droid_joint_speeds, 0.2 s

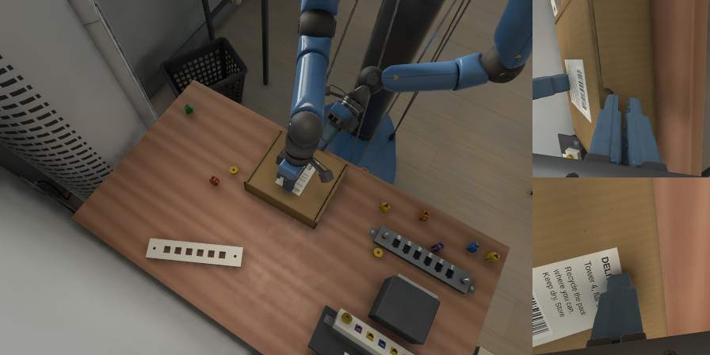R joints -29 21 79 -5 -88 113, 559 21 81, 23 2 -97, 97 9 23, 0. L joints -56 -21 103 -58 -51 155, 391 19 59, 86 -10 -50, -47 23 -85, 8. Torso joints 721. Base. Camera 875 191 944, -32 -25 -92, -60 80 -1

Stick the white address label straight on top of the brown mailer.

[-0.10, -0.31, 0.46, -0.02, -0.16, 0.08, 1.00, 0.01, 0.00, 0.00, 0.00, 0.00, 0.00, 0.90, 0.000, 0.002, 0.000, 0.00]
